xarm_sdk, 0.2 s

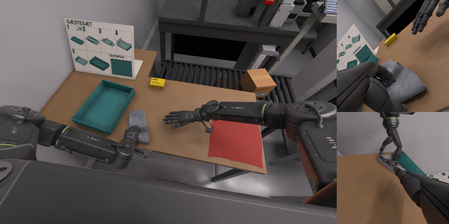R 437 -5 816, -2 24 -97, -6 97 24, 25, tips 47 87 63, 22 121 81, 3 129 86, -15 122 81, -34 104 70. L 343 192 822, 18 2 -98, -97 -13 -18, 46, tips 13 -10 105, 18 -69 105, 3 -69 105, -11 -69 102, -23 -71 92. Base. Head 8 59. Camera 120 10 1472, 51 7 -86, 14 -99 0
right.set_servo_cartesian([437.2, -4.8, 816.1, 166.2, -0.2, -176.3])
right.set_gripper_position(266)
right.move_thumb(46.6, 87.1, 63.0)
right.move_index(22.1, 120.8, 81.2)
right.move_middle(3.4, 129.0, 85.7)
right.move_ring(-14.6, 122.2, 81.3)
right.move_little(-33.7, 104.5, 70.3)
left.set_servo_cartesian([343.2, 191.6, 821.5, -169.5, -0.1, -82.3])
left.set_gripper_position(487)
left.move_thumb(12.5, -9.8, 104.8)
left.move_index(17.6, -68.5, 105.3)
left.move_middle(3.1, -68.6, 105.0)
left.move_ring(-10.8, -69.4, 101.9)
left.move_little(-23.1, -70.5, 91.5)
base.move(0.0, 0.0, 0.0)
head.move(8.3, 58.8)

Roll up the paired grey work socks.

right.set_servo_cartesian([437.3, -4.8, 816.0, 166.2, -0.2, -176.3])
right.set_gripper_position(260)
right.move_thumb(47.1, 87.1, 62.7)
right.move_index(22.2, 120.7, 81.3)
right.move_middle(3.4, 128.4, 85.4)
right.move_ring(-14.5, 122.1, 81.3)
right.move_little(-34.2, 104.5, 69.7)
left.set_servo_cartesian([342.9, 192.1, 817.4, -169.2, -0.1, -82.3])
left.set_gripper_position(493)
left.move_thumb(12.7, -9.5, 104.8)
left.move_index(17.8, -68.9, 105.4)
left.move_middle(3.1, -68.3, 105.4)
left.move_ring(-10.8, -68.6, 101.9)
base.move(0.0, -0.2, 0.0)
